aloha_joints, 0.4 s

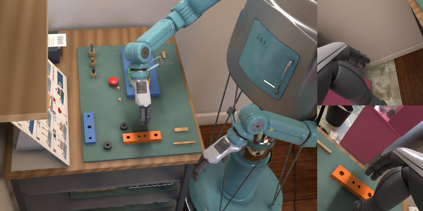R joints 20 31 -26 90 64 -64 -48, 439 -190 881, 1 3 -100, 43 90 4, 55, tips 15 11 125, 24 81 125, 6 81 126. L joints 0 6 -25 120 -12 -81 25, 390 124 921, 0 0 -100, -100 0 0, 96, tips 15 12 123, 21 -106 124, 4 -106 125. Torso joints 429. Base. Camera 1028 626 2105, -41 -51 -76, -83 55 8
[0.003, 0.103, -0.442, 2.087, -0.206, -1.416, 0.440, 1.00, 0.015, 0.012, 0.123, 0.021, -0.106, 0.124, 0.004, -0.106, 0.125, 0.349, 0.549, -0.458, 1.569, 1.109, -1.124, -0.841, 0.57, 0.015, 0.011, 0.125, 0.024, 0.081, 0.125, 0.006, 0.081, 0.126, 0.429, 0.000, 0.000, 0.000]

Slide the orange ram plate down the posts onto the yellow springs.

[0.003, 0.104, -0.441, 2.086, -0.205, -1.416, 0.440, 1.00, 0.015, 0.012, 0.123, 0.021, -0.106, 0.124, 0.004, -0.106, 0.125, 0.428, 0.418, -0.524, 1.327, 1.081, -1.044, -0.959, 0.57, 0.015, 0.011, 0.125, 0.024, 0.082, 0.125, 0.006, 0.081, 0.126, 0.429, 0.000, 0.000, 0.000]
